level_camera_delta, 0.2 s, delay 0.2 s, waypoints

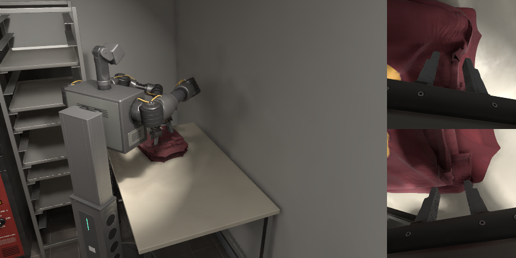R -250 935 1807, -13 94 30, 56 32 -76, 42. L -150 927 1941, 29 95 -15, 35 -25 -90, 40. Base. Camera 1079, 0 43 90, 100 -1 0

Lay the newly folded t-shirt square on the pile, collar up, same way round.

R496506513495498496499 L509505496492503497500 B500500500
